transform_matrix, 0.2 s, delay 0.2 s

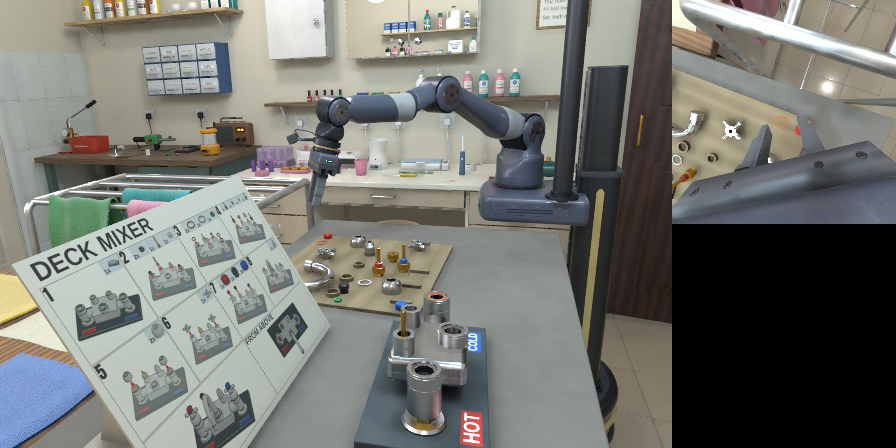R 538 563 120, 22 16 -96, 58 -82 0, 39. Base. Camera 54 1696 416, 34 -90 -28, -94 -34 -4
matrix: 0.786 0.577 0.221 0.538 0.555 -0.817 0.158 0.563 0.272 -0.002 -0.962 0.120; gripper: 0.039
base: 0.000 0.000 0.000

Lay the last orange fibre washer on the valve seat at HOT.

matrix: 0.782 0.584 0.219 0.527 0.562 -0.812 0.160 0.574 0.271 -0.002 -0.962 0.068
